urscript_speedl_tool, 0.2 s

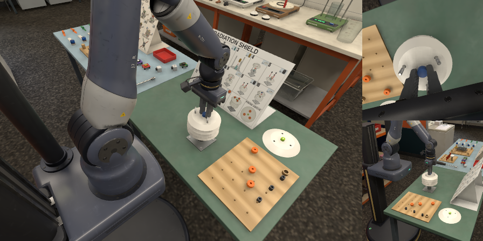R 94 491 510, -1 100 -1, -64 0 77, 19. Base. Camera 644, 1 72 69, 100 -2 0

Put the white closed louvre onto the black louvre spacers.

speedl(in_tool([0.004, 0.001, 0.005, 0.00, 0.00, 0.00]), a=5)
rq_move(177)
set_base([0.000, 0.000, 0.00])
